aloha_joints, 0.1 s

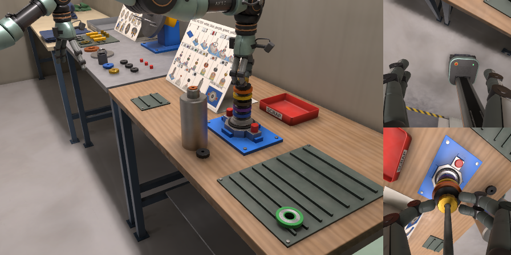R joints 56 10 28 6 -85 157, 660 -341 174, 0 0 -100, -97 -24 0, 35, tips 0 -27 130, 12 26 131, -12 26 131. L joints 10 5 105 5 -115 91, 458 259 180, 0 0 -100, 0 -100 0, 126, tips 0 75 145, 12 -74 147, -12 -74 147. Torso joints 928. Base. Camera -168 -852 550, 66 58 -48, 64 -76 -3
[0.180, 0.083, 1.832, 0.090, -2.010, 1.594, 1.00, 0.000, 0.075, 0.145, 0.012, -0.074, 0.147, -0.012, -0.074, 0.147, 0.982, 0.170, 0.497, 0.099, -1.488, 2.745, 0.28, 0.000, -0.027, 0.130, 0.012, 0.026, 0.131, -0.012, 0.026, 0.131, 0.928, 0.000, 0.000, 0.000]

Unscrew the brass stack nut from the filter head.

[0.180, 0.083, 1.832, 0.091, -2.010, 1.595, 1.00, 0.000, 0.075, 0.145, 0.012, -0.074, 0.147, -0.012, -0.074, 0.147, 0.984, 0.167, 0.495, 0.092, -1.487, 2.937, 0.29, 0.000, -0.027, 0.130, 0.012, 0.026, 0.131, -0.012, 0.026, 0.131, 0.928, 0.000, 0.000, 0.000]
